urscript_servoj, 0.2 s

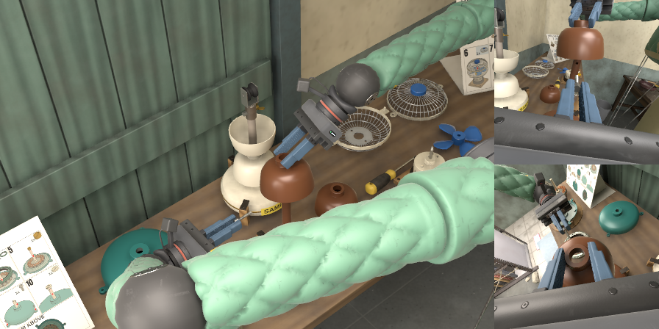R joints 76 8 -90 113 -123 40 36, 517 394 393, 1 82 -57, 97 -14 -19, 34. L joints 3 98 -49 106 13 73 -139, 480 537 300, 19 -98 0, -98 -19 0, 9. Torso joints 856. Camera -433 891 1440, 65 -28 -70, -45 -89 -6
servoj([1.3234, 0.1361, -1.5693, 1.9644, -2.1476, 0.7054, 0.6335]) # right
rq_move(176) # right
servoj([0.0579, 1.7057, -0.8607, 1.8465, 0.2309, 1.2675, -2.4340]) # left
rq_move(235) # left
set_torso([0.856])

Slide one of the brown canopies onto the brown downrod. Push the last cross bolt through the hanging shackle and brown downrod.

servoj([1.2736, 0.1315, -1.5956, 1.9418, -2.1846, 0.6819, 0.6121]) # right
rq_move(254) # right
servoj([0.0577, 1.7044, -0.8574, 1.8532, 0.2286, 1.2600, -2.4288]) # left
rq_move(255) # left
set_torso([0.855])
